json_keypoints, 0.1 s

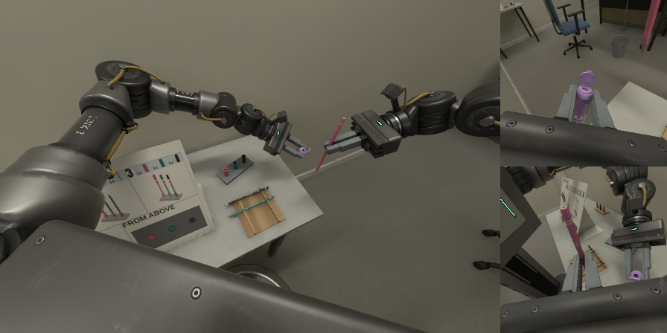R 457 -102 256, -33 86 -39, 94 34 -5, 7. L 546 -52 139, 0 -89 -45, -92 18 -36, 23. Base. Head 14 52. Camera 123 19 550, 60 15 -78, 25 -97 0
{"right": {"points": [496.8, -204.9, 302.3, 444.4, -106.3, 256.5, 469.4, -97.2, 255.2]}, "left": {"points": [546.0, 55.3, 192.8, 526.0, -48.2, 131.4, 565.8, -56.0, 146.8]}, "base": [0.0, 0.0, 0.000], "head": [0.250, 0.901]}

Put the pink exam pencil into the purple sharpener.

{"right": {"points": [513.0, -218.0, 300.2, 464.9, -114.6, 261.7, 482.2, -106.3, 267.4]}, "left": {"points": [546.2, 54.8, 192.4, 536.9, -50.7, 135.1, 555.2, -54.3, 142.2]}, "base": [0.2, 0.0, 0.000]}
